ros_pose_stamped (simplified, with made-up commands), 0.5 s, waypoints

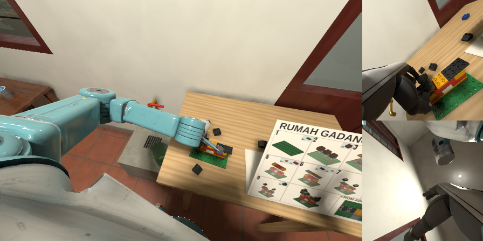R 377 -242 430, 90 21 38, -43 54 72, 96, tips 15 -12 123, 21 106 124, 4 106 125. L 447 106 84, 0 -6 -100, -99 -15 0, 16, tips 17 -25 107, 18 -67 108, 6 -45 63. Base. Head 29 52. Camera 145 36 587, 55 30 -78, 48 -88 0
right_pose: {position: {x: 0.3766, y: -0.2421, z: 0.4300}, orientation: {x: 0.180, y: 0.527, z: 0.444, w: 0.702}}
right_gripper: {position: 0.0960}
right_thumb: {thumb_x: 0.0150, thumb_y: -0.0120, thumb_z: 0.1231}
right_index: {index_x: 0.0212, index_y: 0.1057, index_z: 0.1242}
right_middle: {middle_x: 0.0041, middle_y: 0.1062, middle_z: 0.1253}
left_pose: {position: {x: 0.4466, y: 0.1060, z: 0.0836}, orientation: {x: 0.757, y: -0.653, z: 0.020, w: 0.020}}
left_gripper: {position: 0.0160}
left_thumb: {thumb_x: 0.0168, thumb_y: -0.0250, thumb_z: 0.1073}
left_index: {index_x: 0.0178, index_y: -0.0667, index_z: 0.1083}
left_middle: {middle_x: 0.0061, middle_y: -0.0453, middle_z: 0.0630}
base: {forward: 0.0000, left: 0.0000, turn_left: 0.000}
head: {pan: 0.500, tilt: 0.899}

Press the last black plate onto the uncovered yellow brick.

right_pose: {position: {x: 0.3769, y: -0.2420, z: 0.4300}, orientation: {x: 0.180, y: 0.527, z: 0.444, w: 0.702}}
right_thumb: {thumb_x: 0.0150, thumb_y: -0.0119, thumb_z: 0.1231}
right_index: {index_x: 0.0212, index_y: 0.1056, index_z: 0.1243}
right_middle: {middle_x: 0.0040, middle_y: 0.1061, middle_z: 0.1253}
left_pose: {position: {x: 0.4475, y: 0.1044, z: 0.0766}, orientation: {x: 0.757, y: -0.653, z: 0.020, w: 0.020}}
left_gripper: {position: 0.0006}
left_thumb: {thumb_x: 0.0171, thumb_y: -0.0350, thumb_z: 0.1030}
left_index: {index_x: 0.0194, index_y: -0.0562, index_z: 0.1038}
left_middle: {middle_x: 0.0061, middle_y: -0.0446, middle_z: 0.0636}
base: {forward: 0.0001, left: -0.0001, turn_left: 0.000}
